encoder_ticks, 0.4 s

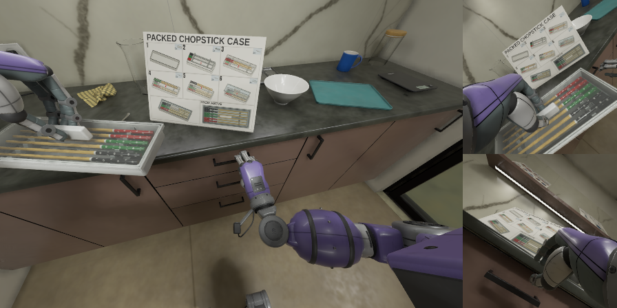R joints 44 46 -68 121 -73 -70 101, 478 -126 146, 87 1 -49, 49 0 87, 25, tips 15 26 124, 23 67 126, 7 66 125, -10 40 66. L joints 99 57 -29 128 81 -102 36, 440 195 394, 0 0 -100, -92 39 0, 7, tips 16 -33 125, 21 -55 125, 5 -55 124, -13 -53 122. Torso joints 369. Base. Head -14 49. Camera 180 -19 555, 64 -16 -75, -25 -97 0
2547,2575,1276,3427,1220,1255,3202,25,15,26,124,23,67,126,7,66,125,-10,40,66,3176,2693,1713,3503,2973,888,2458,7,16,-33,125,21,-55,125,5,-55,124,-13,-53,122,369,0,0,2048,1885,2603

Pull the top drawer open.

2545,2515,1258,3309,1152,1248,3274,25,15,26,124,23,67,126,7,66,125,-10,40,67,3178,2692,1713,3503,2974,887,2458,0,18,-50,119,20,-44,120,5,-49,122,-13,-51,121,369,0,0,2048,1885,2603
